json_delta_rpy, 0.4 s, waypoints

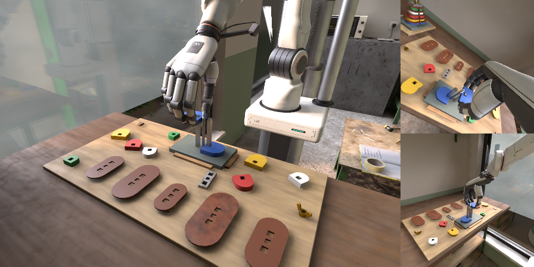R 547 -115 129, -1 1 -100, 100 -3 -1, 51, tips 21 32 176, 29 104 178, 5 105 178, -18 99 173, -39 102 155. Base. Camera 1054 184 380, -77 -44 -47, -51 86 1

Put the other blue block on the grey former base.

{"arm": {"position": {"x": -0.5, "y": -0.6, "z": -41.7}, "rotation": {"roll": -0.1, "pitch": -0.1, "yaw": 0.0}, "grip": 0.27, "thumb": {"thumb_x": 0.5, "thumb_y": 14.9, "thumb_z": -2.9}, "index": {"index_x": -0.5, "index_y": -10.2, "index_z": -2.2}, "middle": {"middle_x": 0.2, "middle_y": -5.1, "middle_z": -1.2}, "ring": {"ring_x": 0.0, "ring_y": 0.7, "ring_z": 0.0}, "little": {"little_x": 0.1, "little_y": 0.4, "little_z": 0.0}}, "base": {"forward": 0.0, "left": -0.1, "turn_left": 0.0}}
